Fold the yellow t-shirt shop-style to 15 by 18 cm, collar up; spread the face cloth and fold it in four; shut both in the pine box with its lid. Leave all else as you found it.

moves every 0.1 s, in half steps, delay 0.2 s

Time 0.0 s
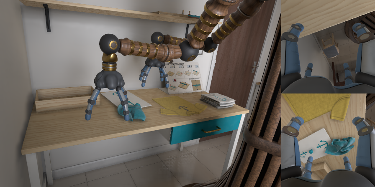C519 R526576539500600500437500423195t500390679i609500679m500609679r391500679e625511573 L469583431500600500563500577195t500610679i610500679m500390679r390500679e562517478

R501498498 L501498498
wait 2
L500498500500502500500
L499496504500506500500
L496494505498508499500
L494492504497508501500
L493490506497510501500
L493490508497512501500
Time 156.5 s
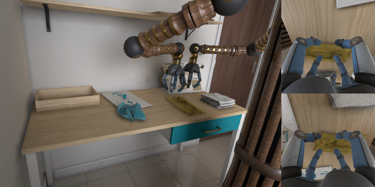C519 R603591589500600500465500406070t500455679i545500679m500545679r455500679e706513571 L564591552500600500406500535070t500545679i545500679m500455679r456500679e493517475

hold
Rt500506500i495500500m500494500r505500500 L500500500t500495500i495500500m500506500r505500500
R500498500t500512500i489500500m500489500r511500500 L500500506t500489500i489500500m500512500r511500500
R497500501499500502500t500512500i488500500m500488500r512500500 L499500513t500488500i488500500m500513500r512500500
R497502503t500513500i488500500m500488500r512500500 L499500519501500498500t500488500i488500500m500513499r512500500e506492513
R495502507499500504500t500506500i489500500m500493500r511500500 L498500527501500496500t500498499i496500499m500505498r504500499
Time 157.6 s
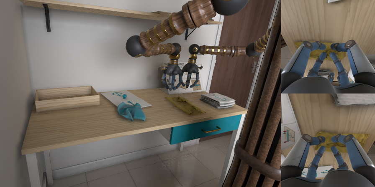C519 R601592591497600498465497406034t500474679i528500679m500528679r473500679e705514571 L563592562503600501407503535029t500526677i525500677m500477676r476500677e496516479

R493514508t500505497i492500496m500492496r508500496 L498514538t500485492i478500488m500522488r522500488
R493516508499500504500t500498501i501500501m500501501r499500501 L498514538504500495500t500498499i498500499m500503499r502500499
R493516508498500506500t500497502 L501516537504500495500t500498500i497500499m500503499r503500499
R493516508498500506500 L500518534504500495500t500508505i513500507m500486507r487500507
R493518506498500506500 L502520533504500495500
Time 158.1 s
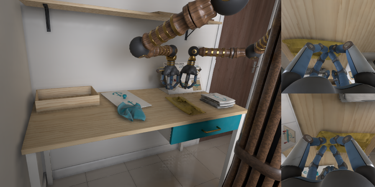C519 R599597594492600496466494406026t500477678i522500677m500522677r478500677e705516570 L562597574508600503407507535014t500519675i515500673m500486673r485500673e500517484

R491518505498500506500 L500520532504498495500
R491518505 L501520530503500497500t500502501e520502521
R491520505500502504500 L504520529503500497500e520500521
R491524505500500504500 L502524529503500497500
R493526506499500504500 L505528526503500497500
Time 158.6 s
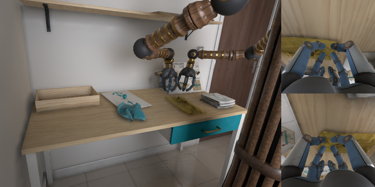C519 R596602597488599494466490407031t500475679i526500679m500526679r475500679e704520568 L563603584512599505407510536031t500525679i526500679m500474679r475500679e505519488

R494526504 L504528523503500497500
R495524502501500503500 L503526519
R496520500501500503500 L503522514503498499500
R497516501 L503516510
R498510499 L502510505501500498500
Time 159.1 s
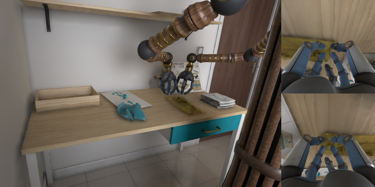C519 R594610598485599493466488407031t500475679i526500679m500526679r475500679e701523566 L564611591515599506407512536032t500526679i526500679m500474679r475500679e511521492

R498504499499500502500e492498503 L499506502
hold
hold
L501498498
hold
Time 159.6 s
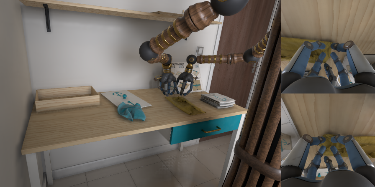C519 R594612599484598492466487407031t500475679i526500679m500526679r475500679e701524566 L564613593516599507407512535032t500526679i526500679m500474679r475500679e513522493

hold
R499502497 L499500497
R499506497501500498500 L500504496
R501510498 L501508496501500503500
R501514498503500499500 L501512498
R499516497503500497500 L501514498499500502500
R499516497 L501514498499500502500
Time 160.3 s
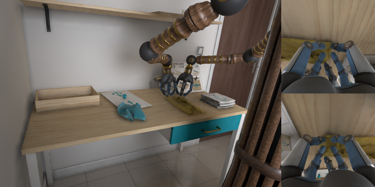C519 R594614599485599493466488407031t500475679i526500679m500526679r475500679e700524566 L564614593515599507407512536032t500526679i526500679m500474679r475500679e513523493

R498516499501500498500 L501514498499500502500
R500514500501500498500 L501512496499500502500
R500510500 L501510496
R501506498501500498500 L499506497
R499502497
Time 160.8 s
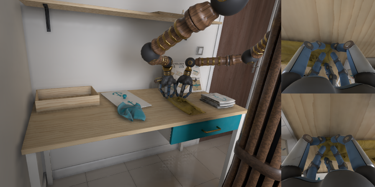C519 R594619599487599494466490407031t500475679i526500679m500526679r475500679e698526565 L564619593513599506407510535032t500526679i526500679m500474679r475500679e516524494

hold
L501498498
R501498498i500499500
hold
R501502498 L501500498
R499504497 L501502498
